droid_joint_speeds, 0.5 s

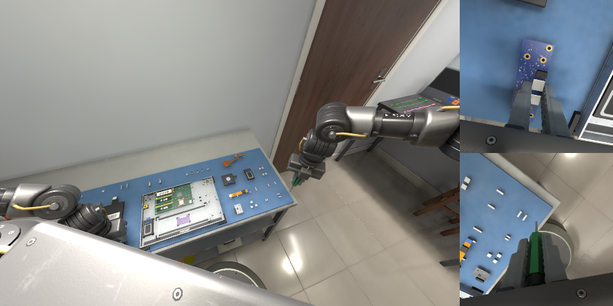R joints 98 21 -110 103 -71 4 0, 506 -159 167, 0 0 -100, -15 -99 0, 16. L joints 60 91 -115 134 -44 -35 -30, 170 462 32, 0 0 -100, 53 -85 0, 13. Torso joints 798. Base. Head 14 48. Camera 127 19 692, 65 16 -74, 24 -97 0

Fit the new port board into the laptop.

[0.00, 0.00, 0.00, -0.01, 0.00, 0.00, -0.01, 1.00, 0.16, 0.01, 0.28, 0.24, -0.55, 0.12, 0.45, 0.91, 0.000, 0.000, 0.000, 0.000, 0.00, 0.00]
